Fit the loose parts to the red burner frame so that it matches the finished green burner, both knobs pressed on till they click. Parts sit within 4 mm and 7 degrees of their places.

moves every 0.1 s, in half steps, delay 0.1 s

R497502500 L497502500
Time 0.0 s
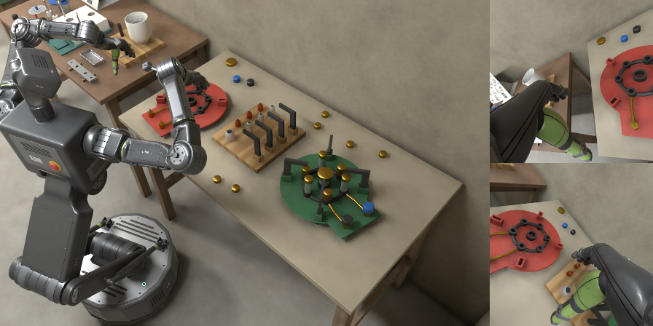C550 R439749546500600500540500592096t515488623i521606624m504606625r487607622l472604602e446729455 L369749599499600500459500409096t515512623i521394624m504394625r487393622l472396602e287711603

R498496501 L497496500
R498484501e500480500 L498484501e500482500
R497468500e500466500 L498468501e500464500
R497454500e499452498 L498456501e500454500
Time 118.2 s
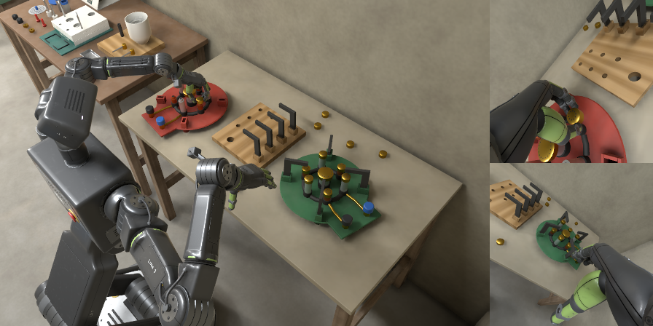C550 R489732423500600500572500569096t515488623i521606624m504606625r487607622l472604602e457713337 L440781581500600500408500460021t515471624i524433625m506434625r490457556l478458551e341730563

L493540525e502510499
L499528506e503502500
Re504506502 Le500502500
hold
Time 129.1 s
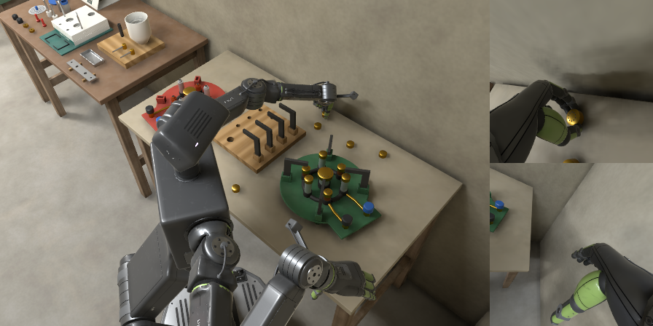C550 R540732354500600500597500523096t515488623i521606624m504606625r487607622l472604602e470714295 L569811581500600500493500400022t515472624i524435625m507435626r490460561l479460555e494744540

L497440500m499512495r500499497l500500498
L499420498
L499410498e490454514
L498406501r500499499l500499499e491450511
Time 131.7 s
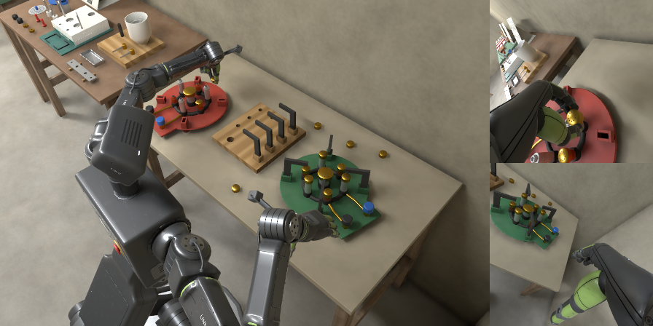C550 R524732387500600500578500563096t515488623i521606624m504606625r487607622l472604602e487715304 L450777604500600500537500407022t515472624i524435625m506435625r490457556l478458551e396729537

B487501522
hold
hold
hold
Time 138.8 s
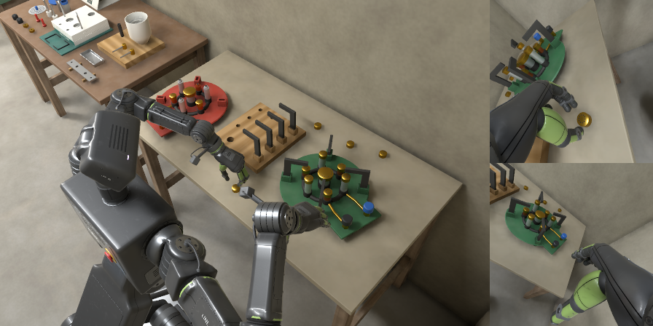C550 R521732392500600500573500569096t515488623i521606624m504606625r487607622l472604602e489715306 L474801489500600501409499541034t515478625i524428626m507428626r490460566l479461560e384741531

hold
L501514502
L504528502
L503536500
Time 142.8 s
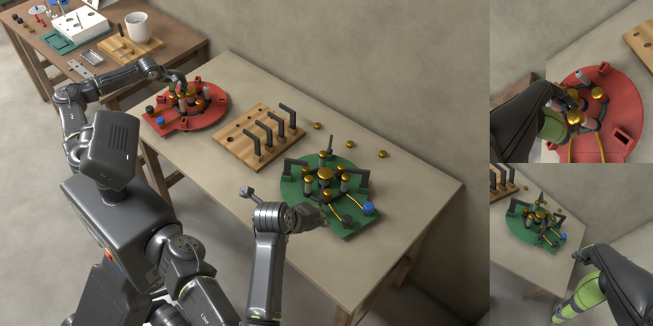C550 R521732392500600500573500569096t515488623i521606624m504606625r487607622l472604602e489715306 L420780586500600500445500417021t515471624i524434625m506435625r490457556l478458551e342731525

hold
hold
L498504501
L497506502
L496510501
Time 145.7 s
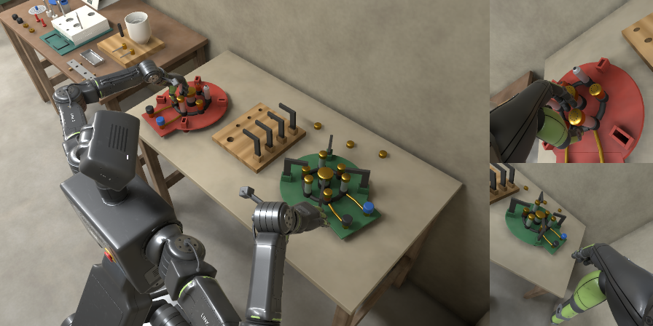C550 R521732392500600500573500569096t515488623i521606624m504606625r487607622l472604602e489715306 L420783587500600500444500417036t515478624i524427625m506427625r490459562l479461558e341731525

L500438497r500500502
L499458498r500500502
L500482500r500500502
hold
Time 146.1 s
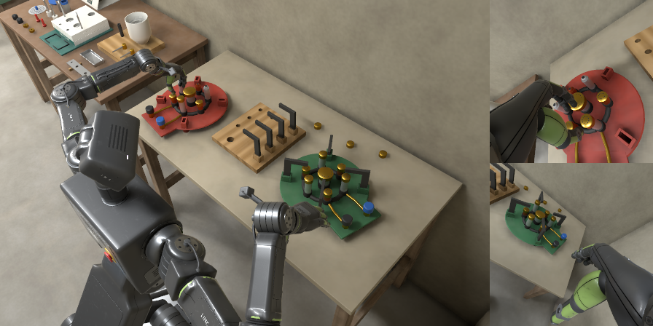C550 R521732392500600500573500569096t515488623i521606624m504606625r487607622l472604602e489715306 L420771586500600500444500417036t515478624i524427625m506427625r490459565l479461559e341728525

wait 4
L502504499
hold
hold
hold
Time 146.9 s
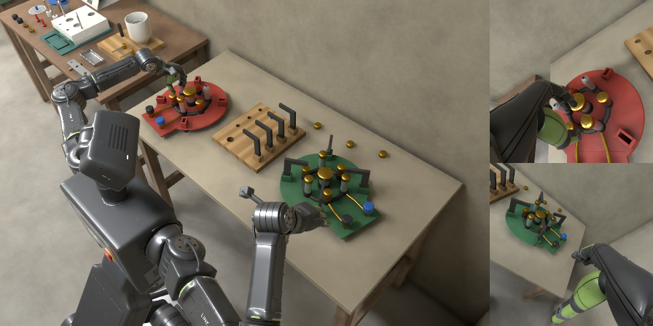C550 R521732392500600500573500569096t515488623i521606624m504606625r487607622l472604602e489715306 L420772587500600500444500417036t515478624i524427625m506427625r490459566l479461559e341728525

B503498497
B511492487
B522483473
B532475460
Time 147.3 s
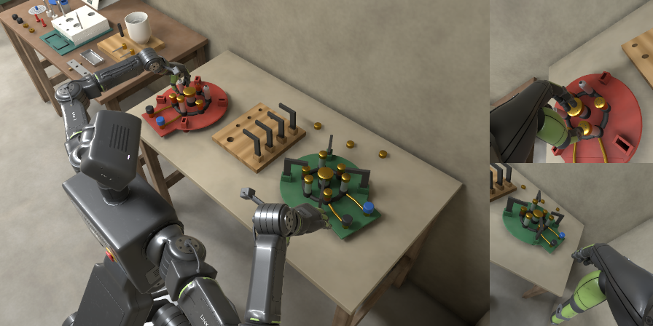C550 R522732389501600500574499567096t515488623i521606624m504606625r487607622l472604602e490715305 L427771586500600500442500418036t515478624i524427625m506427625r490459566l479461559e345728527

B540468450
B546463444
B547461442
B546463443
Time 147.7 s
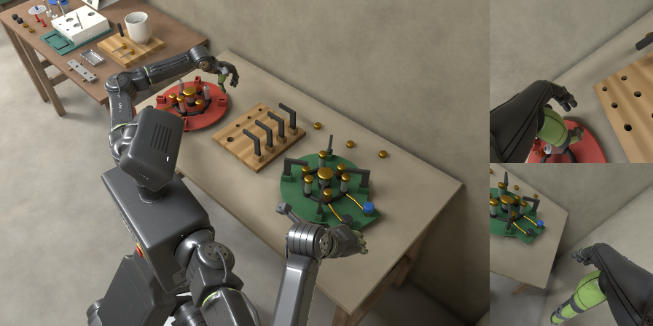C550 R543732373500600500584500555096t515488623i521606624m504606625r487607622l472604602e495715295 L478772582500600500430500428036t515478624i524427625m506427625r490459566l479461559e384728535

B541467448
B535472456
B526479468
B515489482
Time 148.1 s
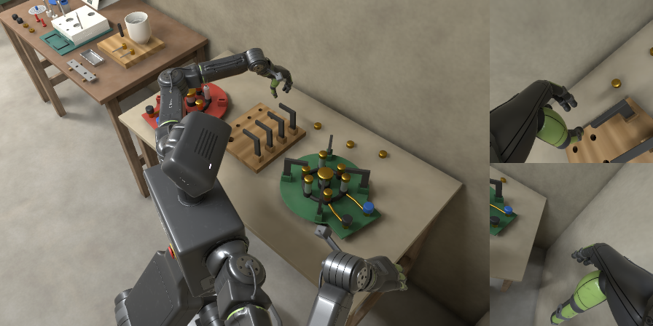C550 R559733354500600500591500542096t515488623i521606624m504606625r487607622l472604602e500715283 L525772570499600500421500439036t515478624i524427625m506427625r490459566l479461559e427728537

hold
hold
hold
hold
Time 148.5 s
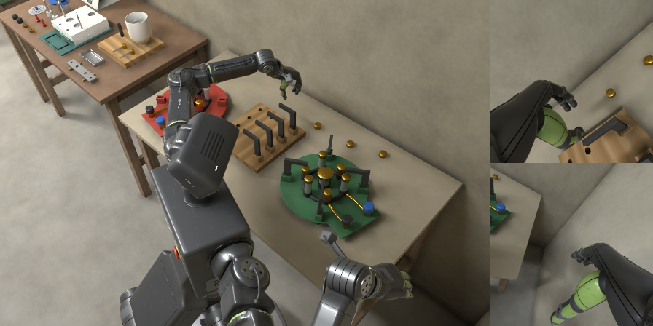C550 R559732351500600500592500540096t515488623i521606624m504606625r487607622l472604602e501715281 L530771569500600500420500440036t515478624i524427625m506427625r490459566l479461559e436728537

hold
hold
hold
L513484498500494500500m500499500
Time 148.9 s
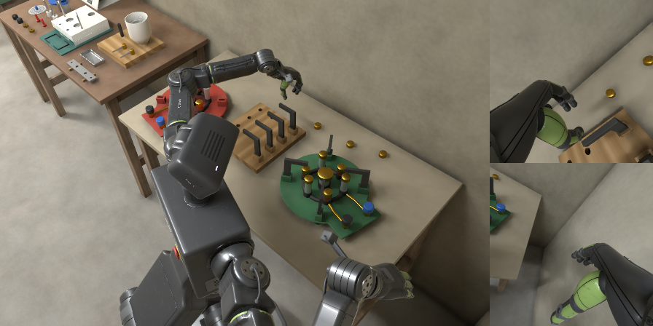C550 R560732351500600500592500540096t515488623i521606624m504606625r487607622l472604602e501715281 L530772568500600500420500440036t515478624i524427625m506427625r490459566l479461559e436728537

L529470496500486500500t500496500i500502500m500501500
L546480492500478500500t500501500i499500500m500499500
L557506491500470500500t500496500i500502500m500502500
L565542491500468500500t500502500i500499500m500501500
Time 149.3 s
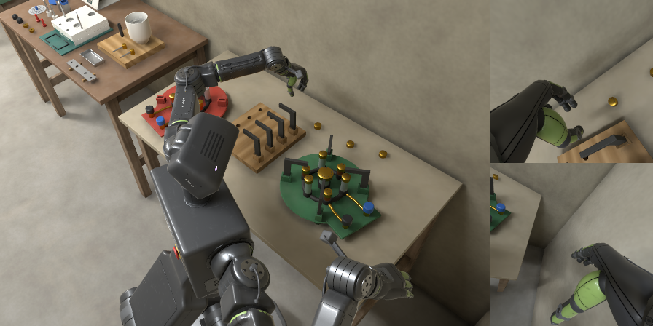C550 R560732351500600500592500540096t515488623i521606624m504606625r487607622l472604602e501715281 L537768567500600500428500431034t515477624i523428625m506427625r490459566l479461559e442727537

L567574491500466500500i501500500
L567596491500466500500
L563600492502468499500e582530481
L551596493502474499500i499500500e575530478
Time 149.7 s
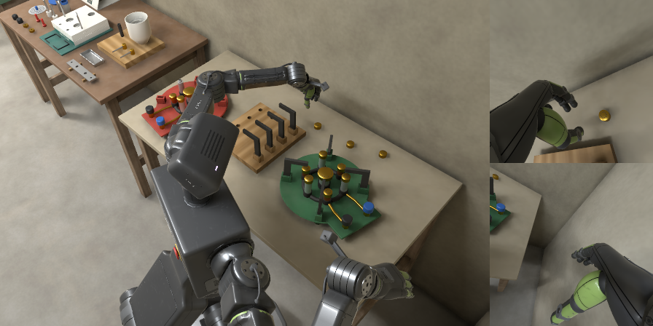C550 R560732351500600500592500540096t515488623i521606624m504606625r487607622l472604602e501715281 L552783565500600499447499415035t515478624i524428625m506428625r490459566l479461559e460731536

L540584494502480499500
L524566495502488499500
L510548497500494500500
L504524499
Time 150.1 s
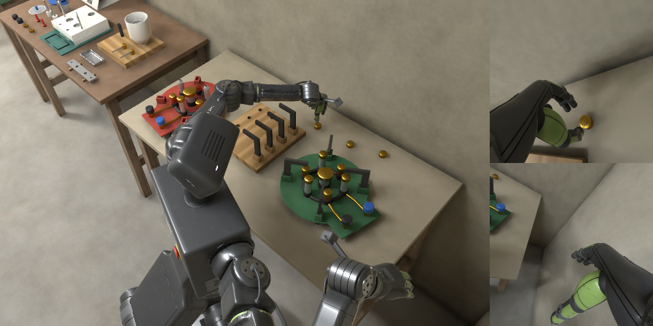C550 R560732351500600500592500540096t515488623i521606624m504606625r487607622l472604602e501714281 L559800564500600500458500409035t515479624i523428625m506428625r490459566l479461559e473738531

hold
hold
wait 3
L497502500
hold
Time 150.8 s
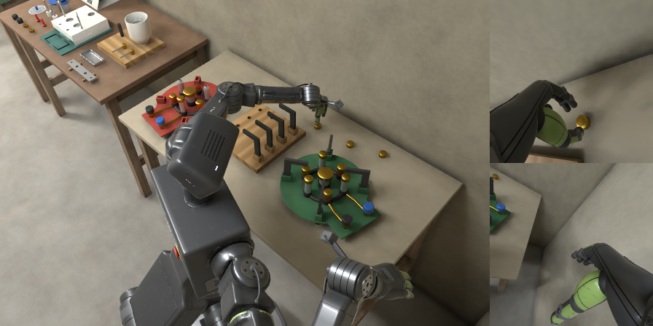C550 R560732351500600500592500540096t515488623i521606624m504606625r487607622l472604602e501714281 L560801564500600500459500409035t515479624i523428625m506428625r490459566l479461559e474739530

L498502501
L498500501
hold
L497504500
L496516501
L492528503
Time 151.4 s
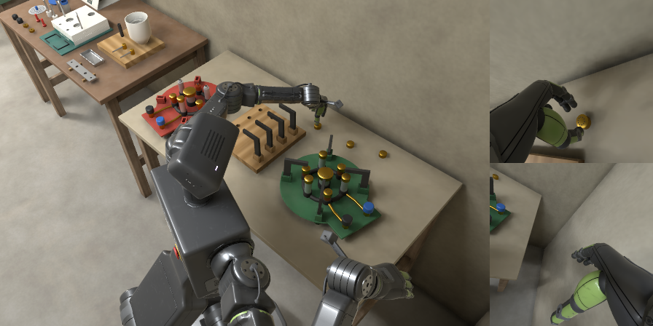C550 R560732351500600500592500540096t515488623i521606624m504606625r487607622l472604602e501714281 L559802564500600500459500409035t515479624i523428625m506428625r490459566l479461559e474739530

L495534503
L497536502t500496500i500505500m500504500
L499534498
L499530498t500496500i500505500m500504500
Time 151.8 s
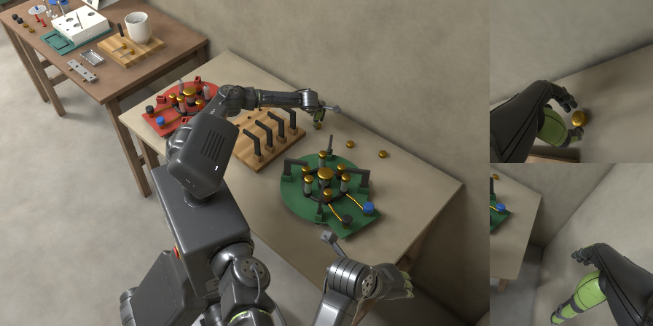C550 R560732351500600500592500540096t515488623i521606624m504606625r487607622l472604602e501714281 L559809565500600500459500409031t515477624i523431625m506430625r490459566l479461559e474742530

L500520500t500496500i500505500m500504500
Li501500500m500504500
Lt500501500i500499500m500504500
Lt500496499i500503499m500501500
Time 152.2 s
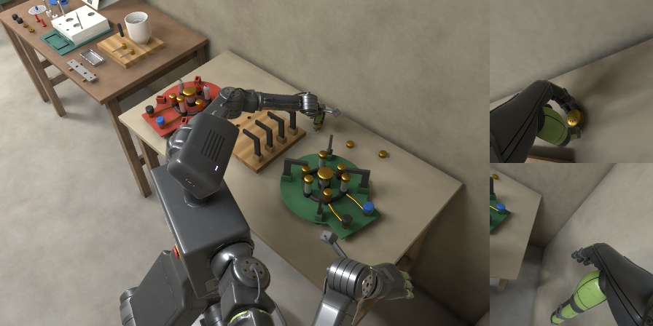C550 R560732351500600500592500540096t515488623i521606624m504606625r487607622l472604602e501714281 L559812564500600500459500409025t515475624i524433626m506434625r490459566l479461559e475744529

Lt501488497i499508498m500504498r500500498l500499498
Lt501486497i499508498r500500497l501500497
Lm500504498l501499497
Lt502486496i499508498m499506498r500500497l501499497
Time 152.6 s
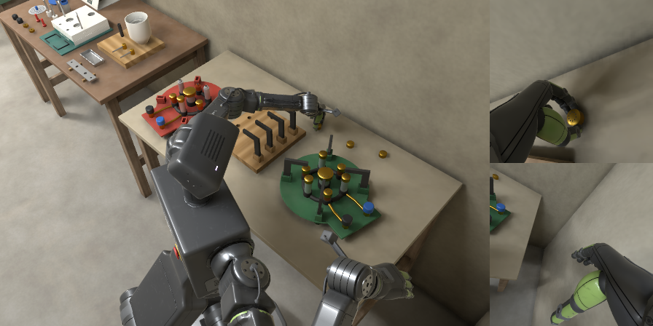C550 R560732351500600500592500540096t515488623i521606624m504606625r487607622l472604602e501714281 L559812564500600500459500409023t515473624i524435625m507435625r490459563l479461557e475744529

Lt502485496i499509498r500500497
Lt502484496m500507498l500500498
Li498510498r500500497l500500498
L497498500t502484495i498510497m500507497l500500498
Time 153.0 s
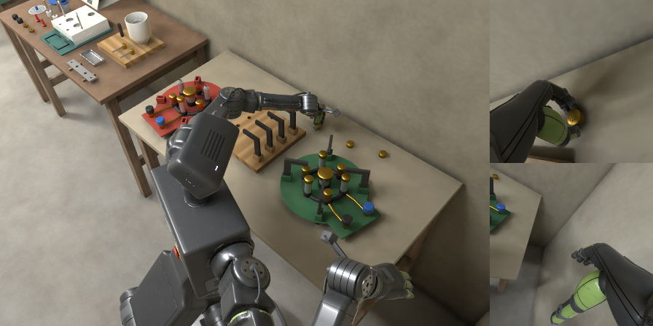C550 R560732351500600500592500540096t515488623i521606624m504606625r487607622l472604602e501714281 L559812564500600500459500409022t515473624i524435626m506435625r490459560l479460554e475744529

L497478500t502483495r500499497l500499498
L498452501m499508497l500499498e491472509
L483426507500496500500t502482495i499510497e477460516
L462410512500492500500i499511497r500499499l500499499e459456522
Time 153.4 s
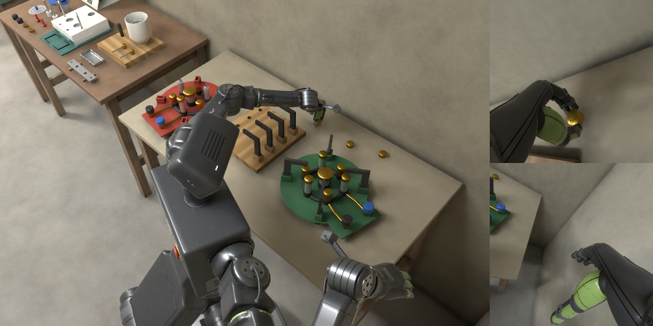C550 R560732351500600500592500540096t515488623i521606624m504606625r487607622l472604602e501714281 L558805565500600500459500409022t515473624i524435625m506436625r490459557l478459552e473742530

L442400519500490500500t502480494m500508497e439456524
L429396524500488500500t503478493i498512496m500509496r499499499e435458522
L416404527498486501500r499499499e425462519
L407410531498484501500
